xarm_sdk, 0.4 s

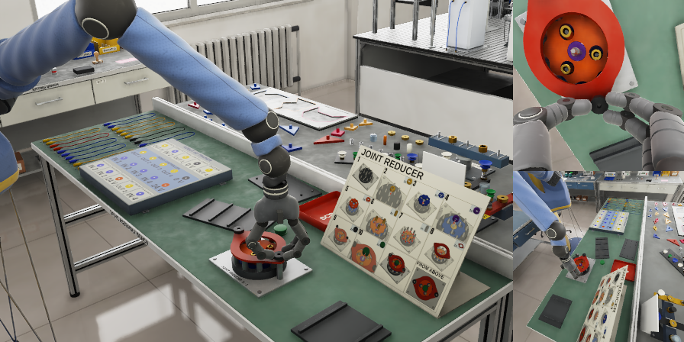R 76 -1012 74, 0 0 -100, 47 -88 0, 19, tips 0 -22 158, 15 20 161, -15 18 160. Base. Camera -1157 -1422 905, 85 32 -41, 32 -94 -6
arm.set_servo_cartesian([75.7, -1011.5, 74.2, -179.9, 0.1, 28.2])
arm.set_gripper_position(104)
arm.move_thumb(0.0, -22.1, 158.4)
arm.move_index(15.2, 20.0, 160.6)
arm.move_middle(-15.2, 18.1, 160.2)
base.move(0.0, 0.0, 0.0)

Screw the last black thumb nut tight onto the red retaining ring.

arm.set_servo_cartesian([75.9, -1011.5, 72.8, -180.0, 0.1, 15.5])
arm.set_gripper_position(21)
arm.move_thumb(0.0, -1.1, 146.4)
arm.move_index(15.2, -1.0, 148.6)
arm.move_middle(-15.2, -0.9, 149.2)
